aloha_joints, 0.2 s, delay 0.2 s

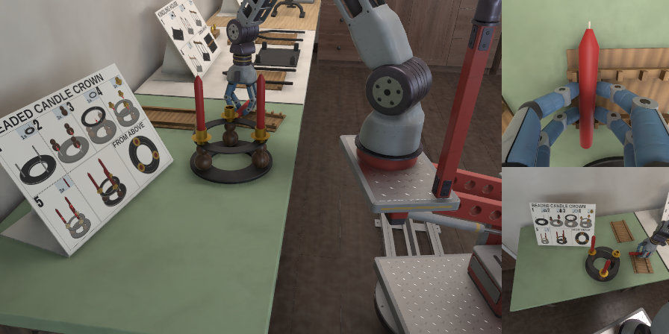R joints 43 33 112 7 37 154, 681 -335 34, 3 7 -100, -92 38 0, 16, tips 19 -13 147, 18 19 146, -18 17 147, -18 -14 146. Torso joints 355. Base. Camera 723 1045 644, -4 -85 -52, -100 5 0
[0.757, 0.573, 1.956, 0.119, 0.639, 2.679, 0.12, 0.019, -0.013, 0.147, 0.018, 0.019, 0.146, -0.018, 0.017, 0.147, -0.018, -0.014, 0.146, 0.355, 0.000, 0.000, 0.000]

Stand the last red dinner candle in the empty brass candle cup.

[0.748, 0.470, 1.923, 0.095, 0.782, 2.564, 0.01, 0.019, 0.003, 0.140, 0.018, -0.002, 0.138, -0.018, -0.005, 0.137, -0.018, 0.004, 0.138, 0.355, 0.000, 0.000, 0.000]
